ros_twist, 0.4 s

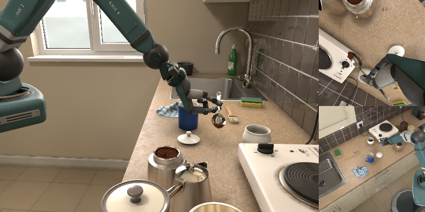R 527 -449 159, 67 -73 -16, -3 19 -98, 0, tips 16 40 124, 17 52 124, 6 45 63. Camera -65 -890 412, 60 73 -33, 77 -64 -1

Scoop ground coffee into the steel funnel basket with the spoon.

twist: {linear: {x: -0.144, y: 0.032, z: -0.004}, angular: {x: 0.00, y: 0.00, z: -0.10}}
gripper: {position: 0.000}
thumb: {thumb_x: 0.000, thumb_y: 0.000, thumb_z: 0.000}
index: {index_x: 0.000, index_y: 0.000, index_z: 0.000}
middle: {middle_x: 0.000, middle_y: 0.000, middle_z: 0.000}
